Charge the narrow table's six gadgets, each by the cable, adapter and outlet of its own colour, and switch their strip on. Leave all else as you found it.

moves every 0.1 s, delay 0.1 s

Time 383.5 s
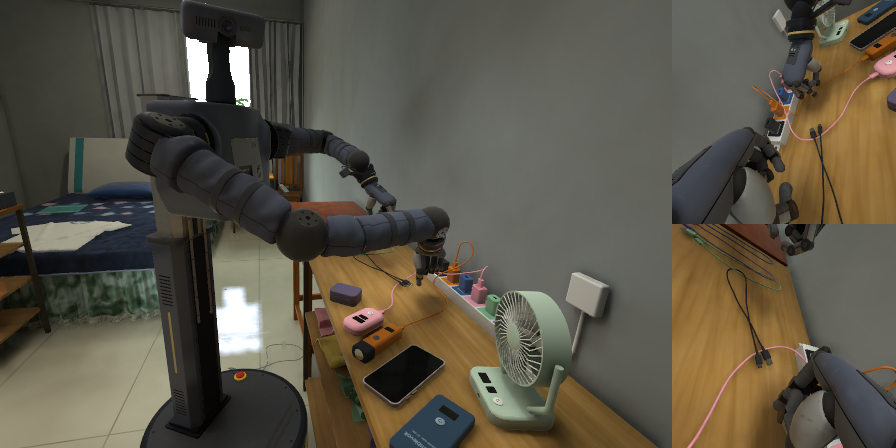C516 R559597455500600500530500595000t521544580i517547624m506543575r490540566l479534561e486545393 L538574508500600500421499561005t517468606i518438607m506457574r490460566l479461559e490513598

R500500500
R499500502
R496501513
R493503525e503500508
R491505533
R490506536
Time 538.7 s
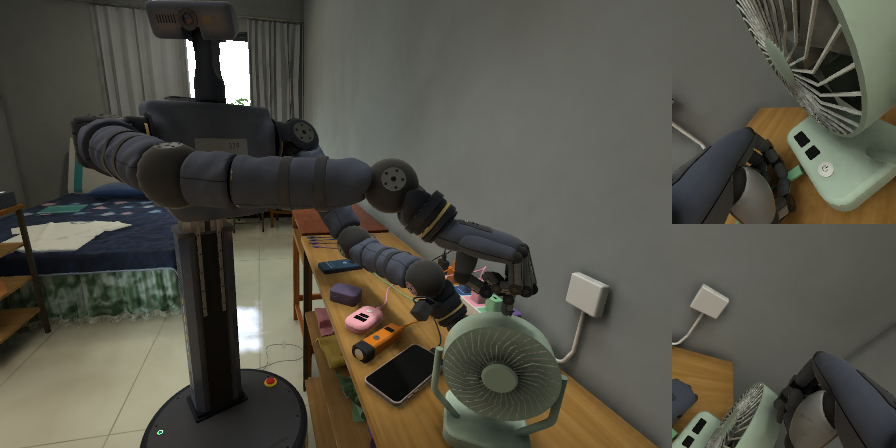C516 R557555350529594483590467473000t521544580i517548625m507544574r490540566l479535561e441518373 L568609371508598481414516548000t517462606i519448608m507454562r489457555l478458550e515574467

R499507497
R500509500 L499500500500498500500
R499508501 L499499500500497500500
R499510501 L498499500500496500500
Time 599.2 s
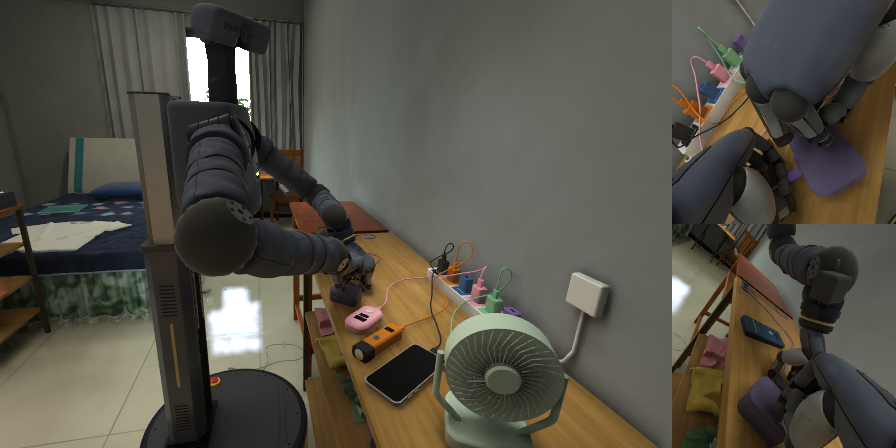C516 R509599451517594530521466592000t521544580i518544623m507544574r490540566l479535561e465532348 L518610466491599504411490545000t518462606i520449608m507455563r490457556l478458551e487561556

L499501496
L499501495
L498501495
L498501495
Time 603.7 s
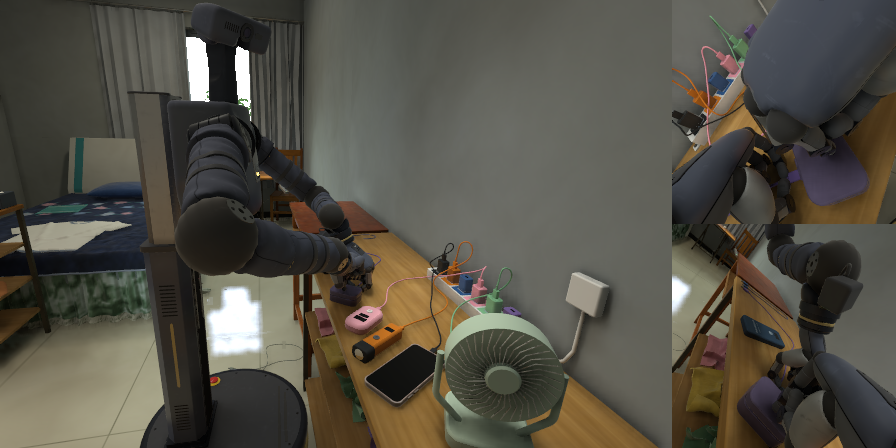C516 R509599451517594530521467592000t521544580i518543623m507544574r490540566l479535561e465532348 L518610466491600504407490535000t517462607i521448608m507455563r490457556l478458551e486562553

Lt502487492i501512491
Lt503486491i502514490
Lt504485491
hold
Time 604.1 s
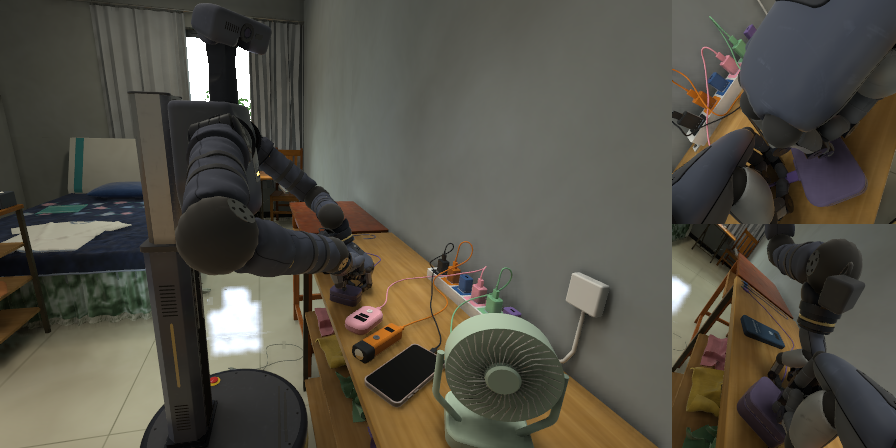C516 R509599451517594530521467592000t521544580i518543623m507544574r490540566l479535561e465532348 L517609466491600504407490535000t515462607i519448609m507455563r490457556l478458551e486562553

hold
L499501497e503498499
L501501498500500501500
R499515497 L501501499
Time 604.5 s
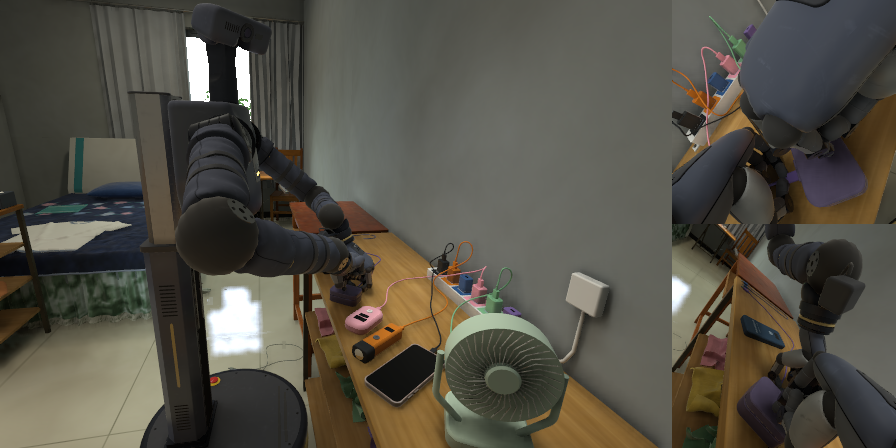C516 R509599451517594530521467592000t521544580i518543623m507544574r490540566l479535561e465532348 L517609466491600503407490535000t515461607i519448609m507455563r490457556l478458551e487562553

R499512497 L501501500
R499508497 L501501500
R499505497
R500502498 Lt503489494i502511493
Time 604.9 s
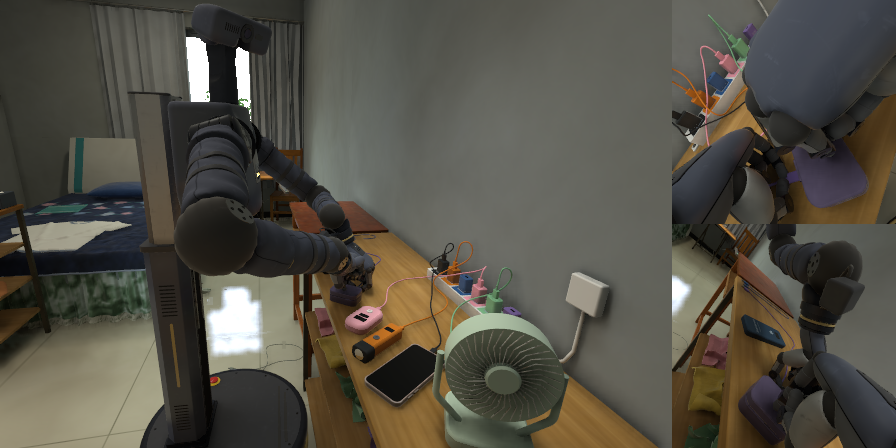C516 R509599450517594529522467592000t521544580i517546624m507544574r490540566l479535561e465531348 L518610466490599504407489535000t515461607i519448608m507455563r490457556l478458551e487562553

R500498499 Lt503493496i501508495
R500491500
R500484500 Li501507495
R500482500 Lt501495497i498505497m500500501r499500501
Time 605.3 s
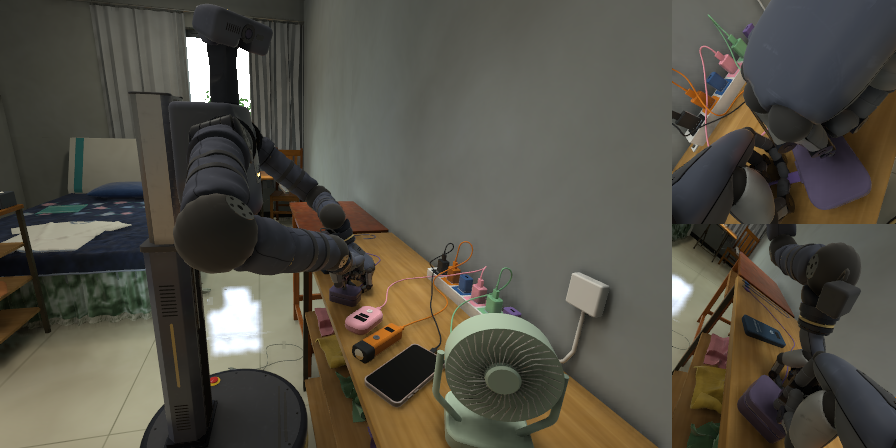C516 R509597449516595529522468592000t521544580i517548625m507544574r490540566l479535561e465530347 L518610465490599504407489535000t517462607i522449608m507455563r490457556l478458551e487562553

R500484499500499500500
R505487495500496500500 Lt502493496i498506496l501500501
R510490491500492499500
R514490489501489498500
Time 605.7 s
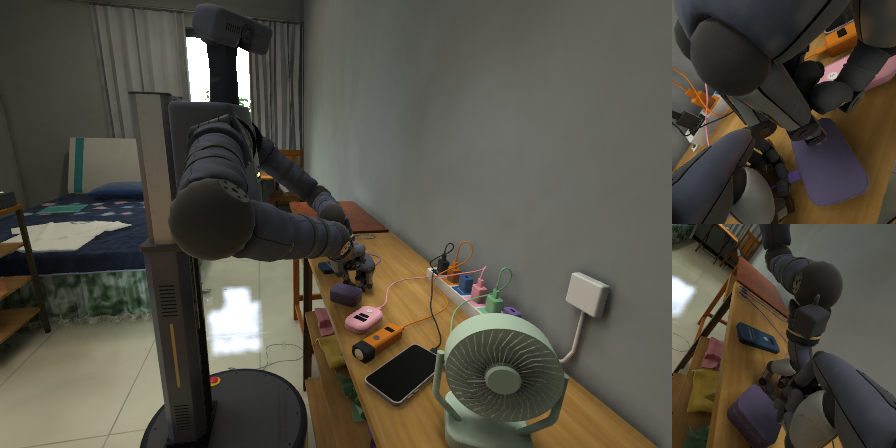C516 R509590448515595529520469593000t521544580i517548625m507544574r490540566l479535561e464525346 L518609466490599504407489535000t516462607i519449609m507455564r490457557l478458551e487562553

R519488489503486498500
R526489494503483498500 Lt502492496i501507495m500500499r500500499l500500499
R535496509503482498500
R542503522503483498500
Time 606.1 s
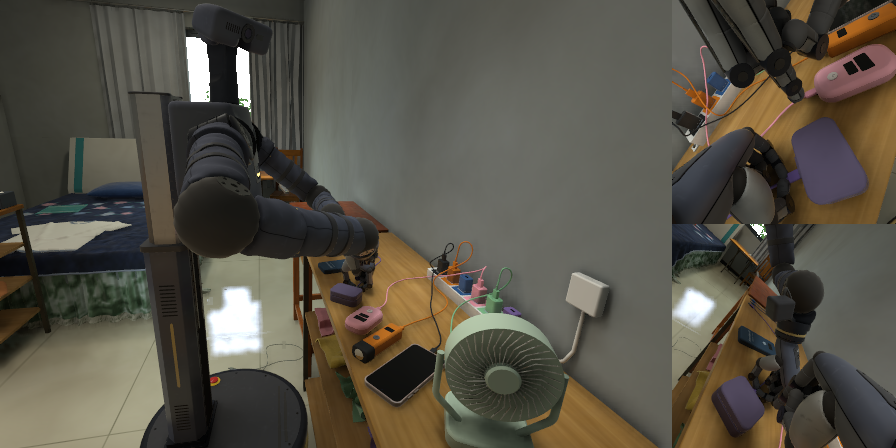C516 R519585445511593535496465594000t521544580i517548625m507544574r490540566l479535561e470532350 L518609466490599504407489535000t516462607i519449609m507455563r490457557l478458551e487562553

R544508530502484498500
R540510533502484497500
R531511533502483497500
R523511530502483497500
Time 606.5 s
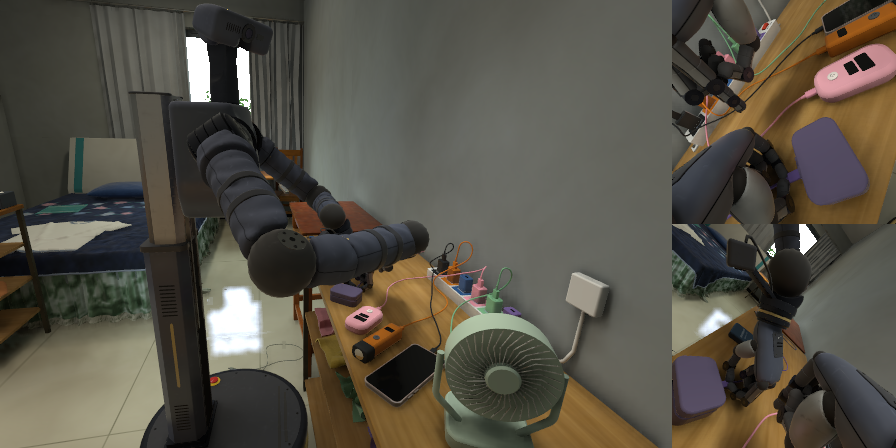C516 R535588456505591540476462589000t521544580i517548625m507544574r490540566l479535561e484547363 L518610466490599504407489535000t516462607i519449608m507455563r490457556l478458551e487562553

R514511528501483498500
R507511526501484498500
R503511525502484497500 L500500500
R502511525502484497500e520504533
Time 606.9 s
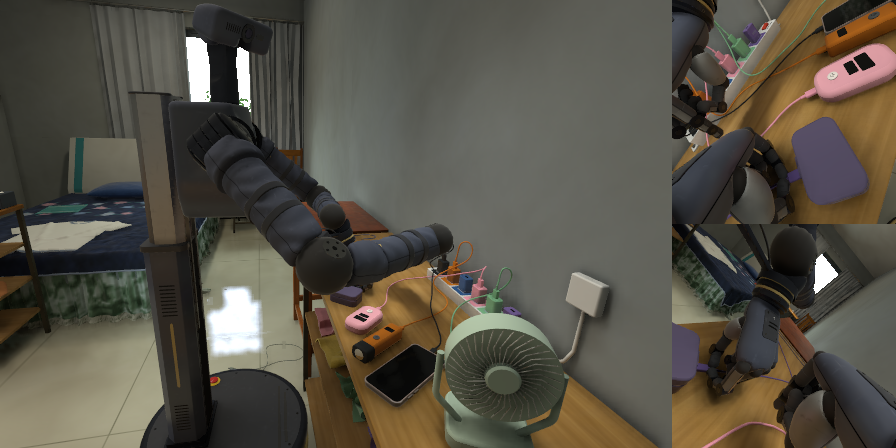C516 R542592469498590543453461579000t521544580i517548625m507544574r490540566l479535561e498554381 L518610466490599504407489535000t516462607i519449608m507455563r490457556l478458551e487562553

R503510525502485497500e520501535
R504510525502485498500e519500538
R503511525502484498500
R502511524502484498500
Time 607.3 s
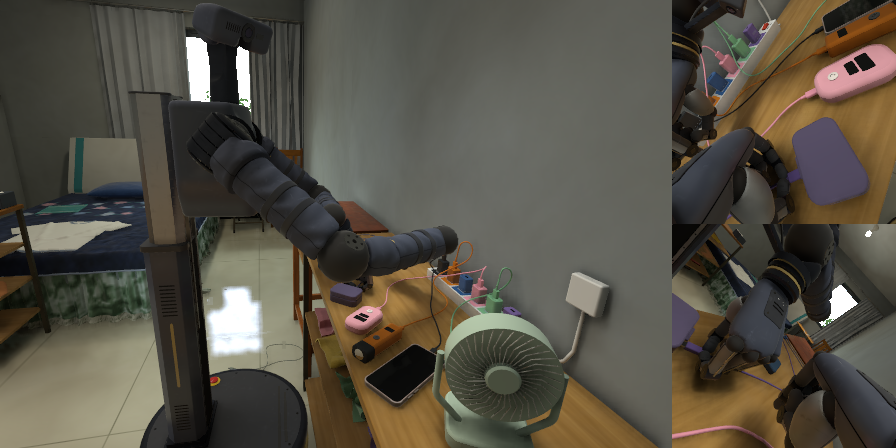C516 R543598481489589545432460562000t521544580i517548625m507544574r490540566l479535561e508555401 L518610466490599504407489535000t516462607i519449608m507455563r490457556l478458551e487562553

R502509522501486498500
R502507517501490498500
R501504509501495498500
hold
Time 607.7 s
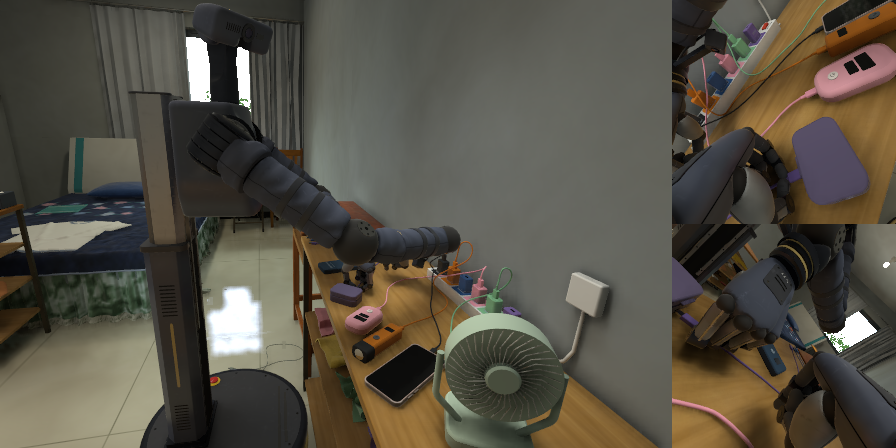C516 R543601489483588545421461548000t521544580i517548625m507544574r490540566l479535561e512554414 L518610466490599504407489535000t516462607i519449608m507455563r490457556l478458551e487562553

R500499500500500500500
hold
R499500500
hold
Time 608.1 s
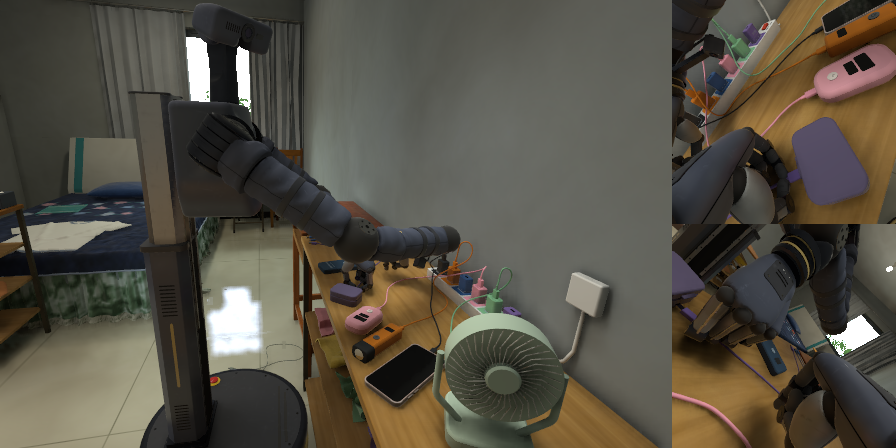C516 R543601490484588545421461547000t521544580i517548625m507544574r490540566l479535561e512554414 L518610465490599504407489535000t516462607i519448608m507455563r490457556l478458551e487562553

hold
R500500500
hold
L499500500
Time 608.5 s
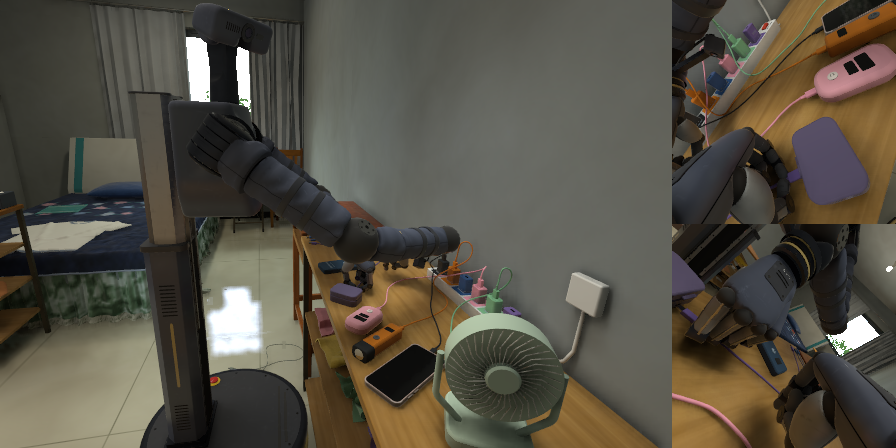C516 R543601489484588545421461547000t521544580i517548625m507544574r490540566l479535561e512554414 L518610466490599504407489535000t516462607i519448608m507455563r490457556l478458551e487562553

L498499500
hold
hold
hold
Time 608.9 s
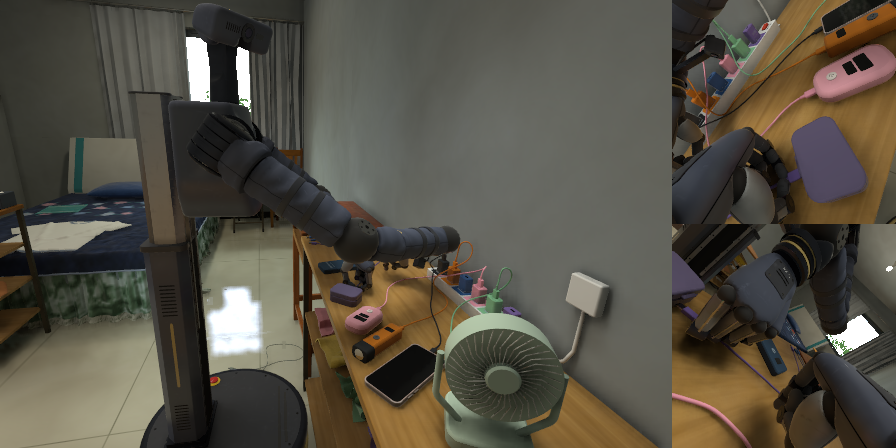C516 R543601489484588545421461547000t521544580i517548625m507544574r490540566l479535561e512554414 L517609466490599504407489535000t516462607i519448608m507455563r490457556l478458551e487562553

L501500501500501500500
L502500501500503500500
L503500501500504500500
L502500500500503500500
L501500499500502500500
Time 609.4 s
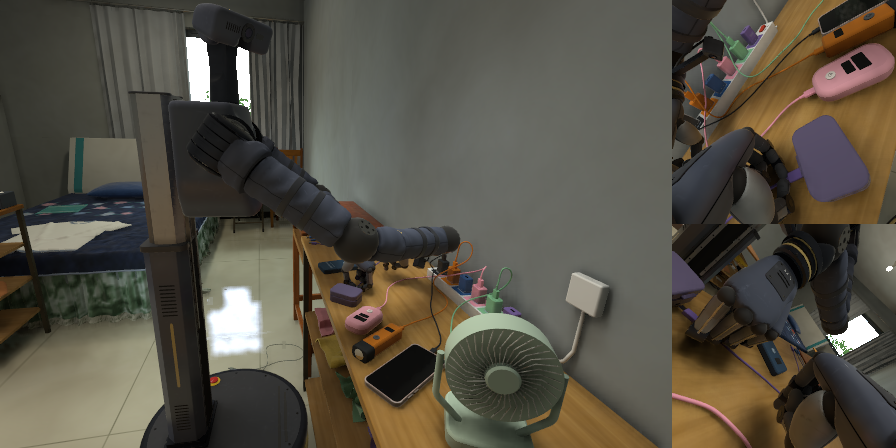C516 R543601490484588545421461547000t521544580i517548625m507544574r490540566l479535561e512554414 L518609466490599504408489538000t516462607i519448608m507455563r490457556l478458551e487561554

L499500498
L498500498
L498500497
L498499497
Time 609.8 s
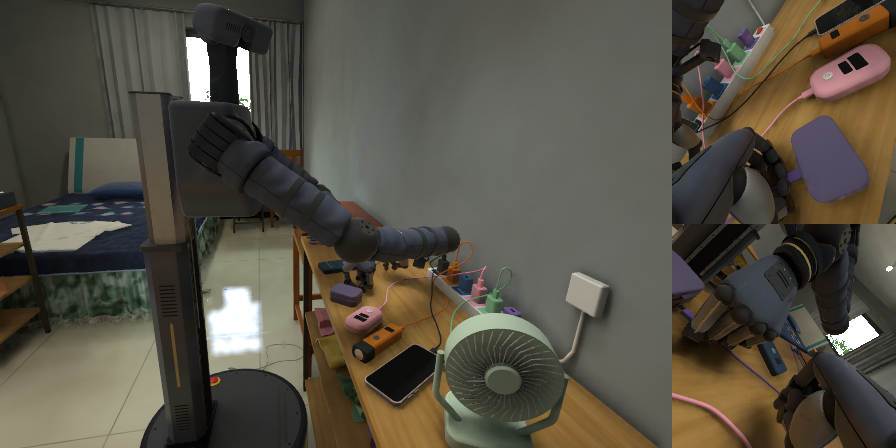C516 R543601489484588545421461547000t521544580i517548625m507544574r490540566l479535561e512554414 L518610465490599504409489540000t516462607i519448608m507455563r490457556l478458551e487561554

hold
L499500499
hold
hold
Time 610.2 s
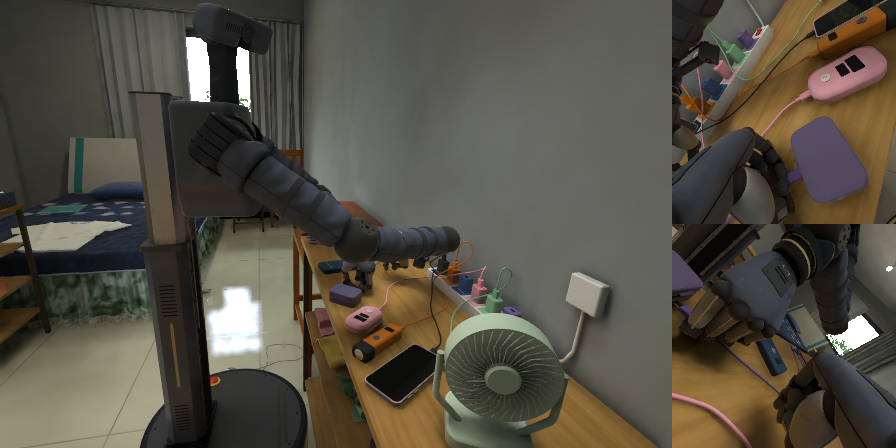C516 R543601489484588545421461547000t521544580i517548625m507544574r490540566l479535561e512554414 L518609464490599504409489540000t516462607i519448609m507455563r490457556l478458551e487561553

hold
R500496492499506501500 L501500501
R499492482498512502500 L502500503
R498489475498516502500 L503500505
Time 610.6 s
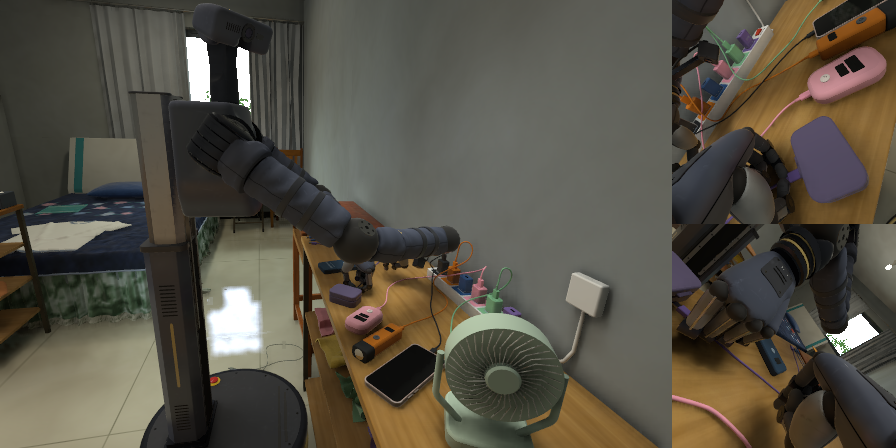C516 R543600487485588545424461552000t521544580i517548625m507544574r490540566l479535561e510555407 L518610465490599504409489540000t516462607i519448609m507455563r490457556l478458551e487561553

R498487473498517502500 L503500505
R498487473498518502500e482497455 L502500504
R498487474498518503500e481494457 L501500503
R498487473498518503500 L500500501
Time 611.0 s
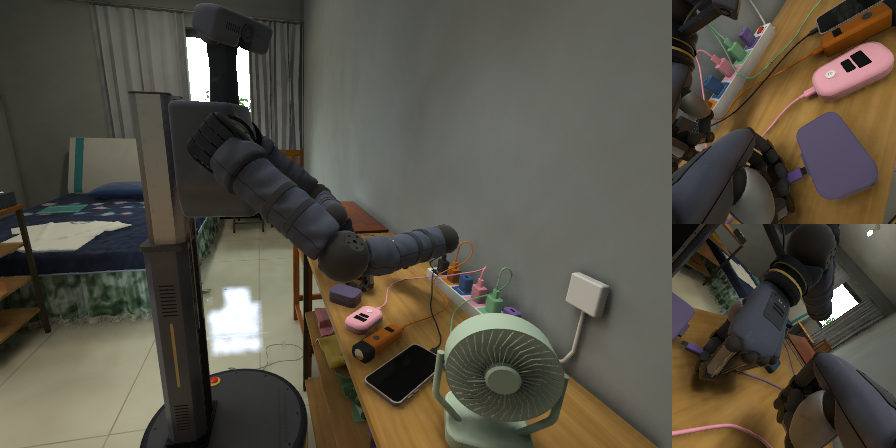C516 R543595476494590544441461571000t521544580i517548625m507544574r490540566l479535561e502555388 L519610467490599504409489540000t516462607i519448609m507455563r490457556l478458551e487561555

R497487473498518502500 L499500499
R493488473498518502500 L499500498
R487489473498518503500 L499500498
R481491472498518503500
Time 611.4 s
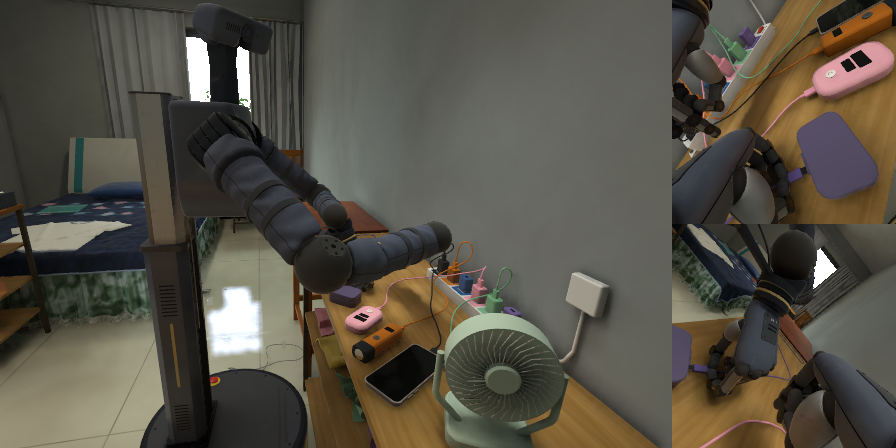C516 R542590466502591542461462584000t521544580i517548625m507544574r490540566l479535561e494552376 L519610466490599504409489540000t516462607i519448609m507455563r490457556l478458551e487561554

R475492472498517502500
R469492472499516502500
R466492472499516502500
R466495475498517502500e464456467
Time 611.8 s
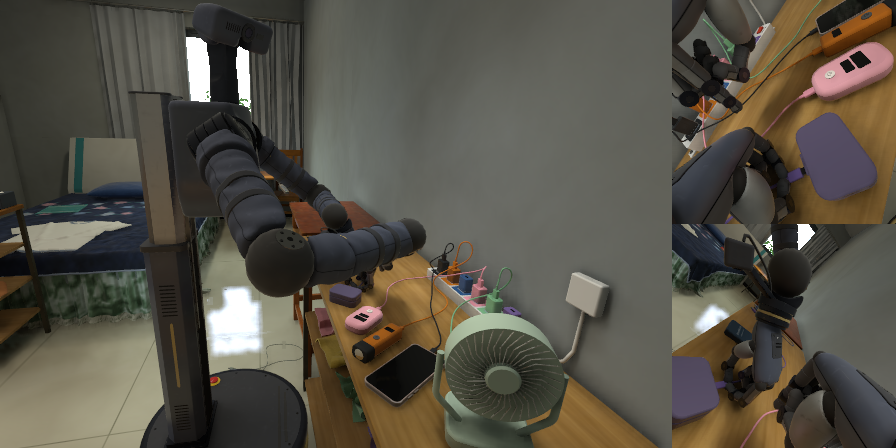C516 R532586453509592538485464592000t521544580i517548625m507544574r490540566l479535561e479543358 L519610466490599504409489540000t516462607i519448609m507455563r490457556l478458551e487561554

R467498481498517502500
R469505491498516503500 L500499500
R472510501498515503500
R477512506498512502500 L500500500
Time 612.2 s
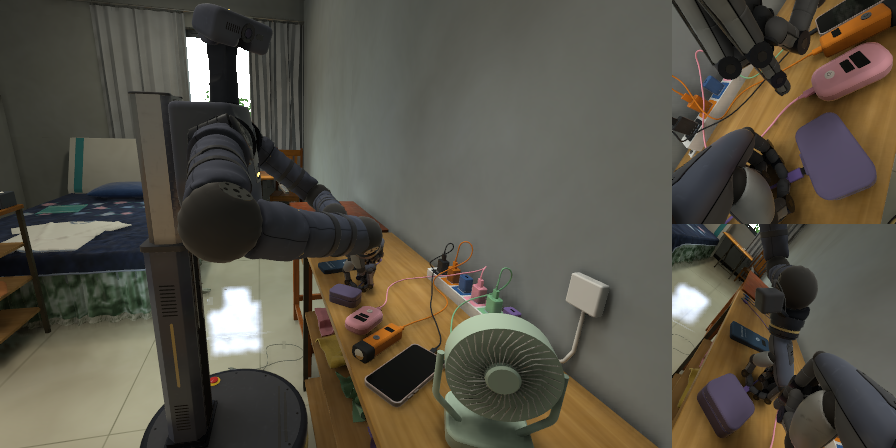C516 R517587445515594531512467594000t521544580i517548625m507544574r490540566l479535561e465524346 L519609466490599504409489540000t516462607i519448609m507455563r490457556l478458551e487561554

R482512507499509501500
R485512507499508501500
R489515506500506501500
R495518503
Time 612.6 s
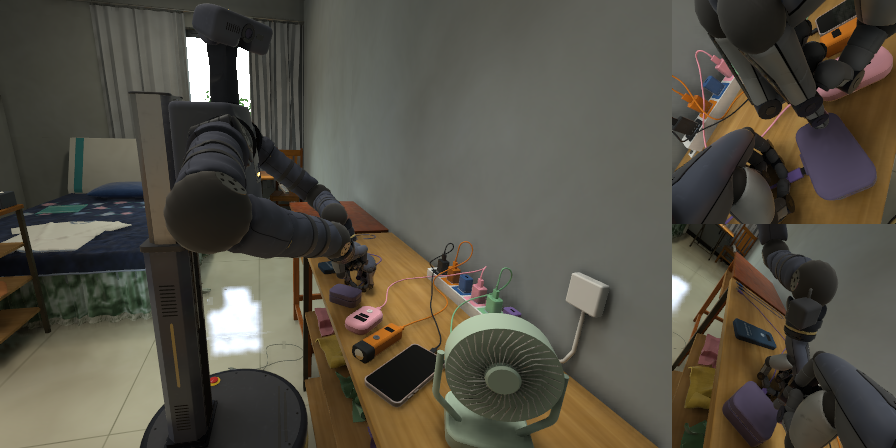C516 R509592448517595527526469591000t521544580i517548625m507544574r490540566l479535561e463525346 L519610466490599504409489540000t516462607i519448609m507455563r490457556l478458551e487561554

R499517500500501500500
R500513500
R500510500
R500509500
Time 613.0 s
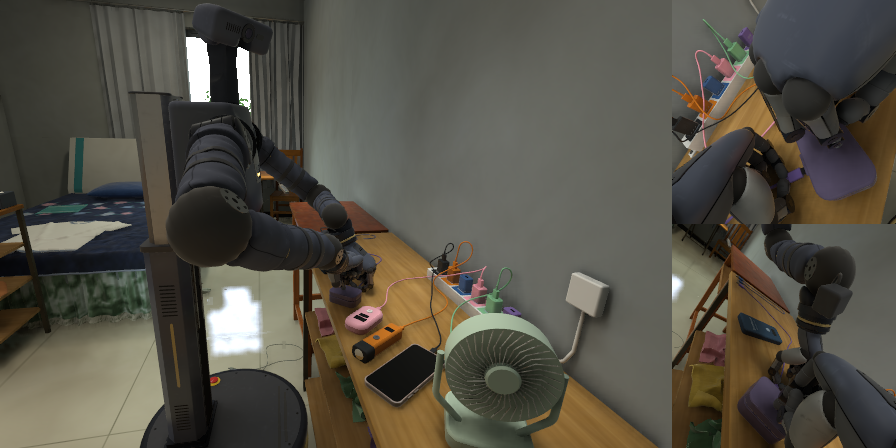C516 R508598448518595528527468591000t521544580i517548625m507544574r490540566l479535561e463529347 L519610466490599504409489540000t516462607i519448609m507455563r490457556l478458551e487561554

R500509500
R500513500
R500515499
R500516499
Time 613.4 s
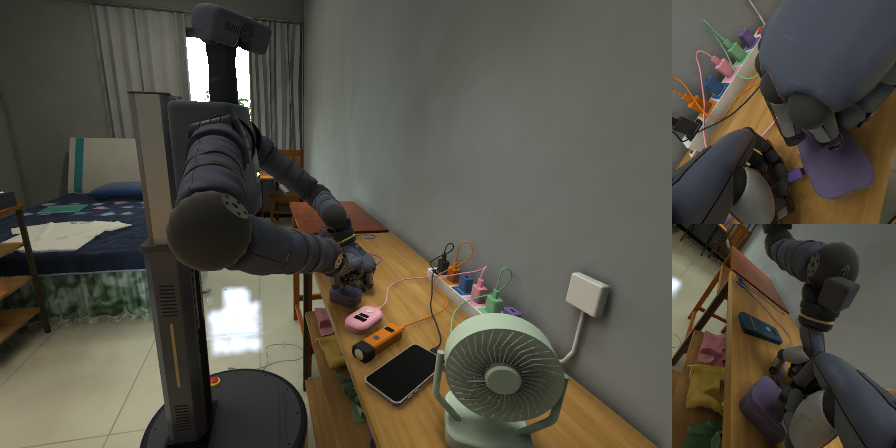C516 R508599449519594529527467590000t521544580i518546624m507544574r490540566l479535561e463530347 L518609466490599504409489540000t516462607i519448609m507455563r490457556l478458551e487561554

R500517499
R501517499
hold
hold
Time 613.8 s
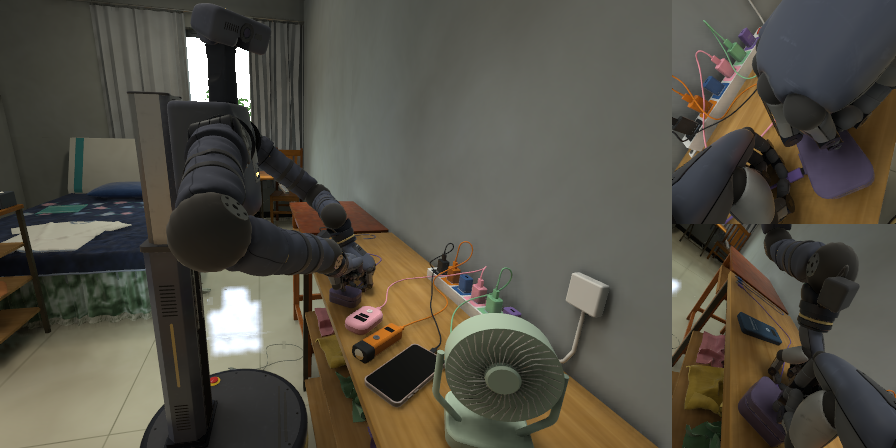C516 R509599449519594529527466590000t521544580i518544623m507544574r490540566l479535561e464530347 L518610466490599504409489540000t516462607i519448609m507455563r490457556l478458551e487561554

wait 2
R500517498 L502500500
L503500500
hold
L503501500
hold
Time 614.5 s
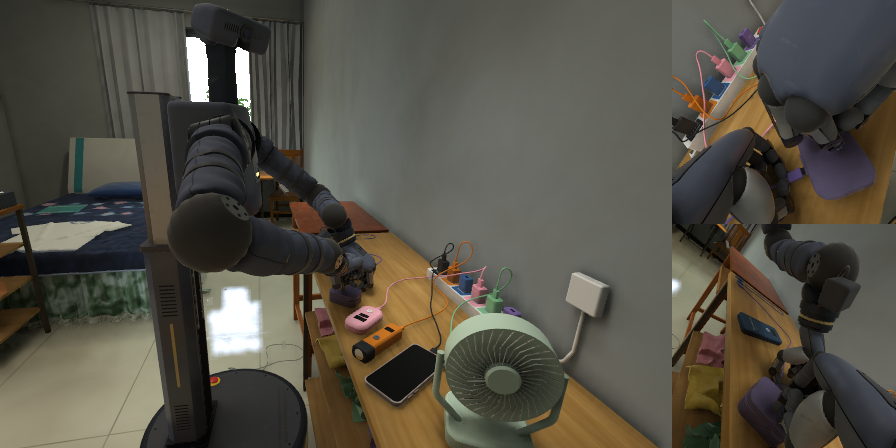C516 R509599449519594529527466590000t521544580i518544623m507544574r490540566l479535561e464530347 L518609466490599504409489540000t516462607i519448609m507455563r490457556l478458551e487561554

hold
L500500498
L500500496
L500500495500500500500
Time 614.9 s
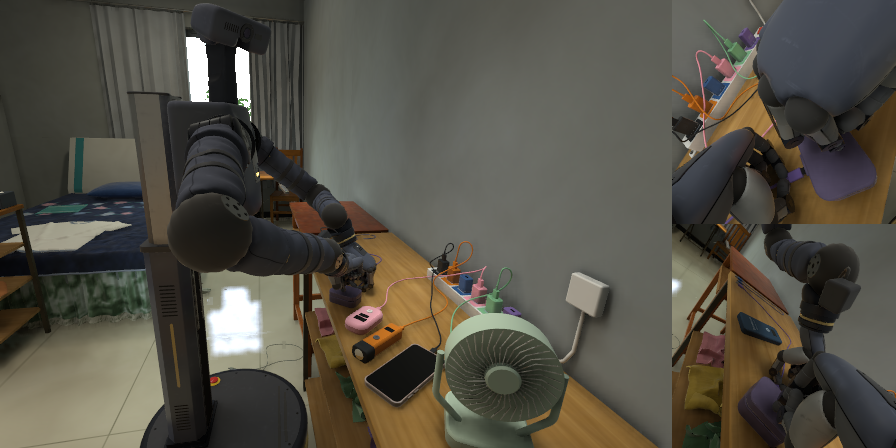C516 R509599449519594529527466590000t521544580i518544623m507544574r490540566l479535561e464530347 L519609466490599504409489540000t516462607i519448609m507455563r490457556l478458551e487561554

L500501497
L500501498
L500501498
L500501498
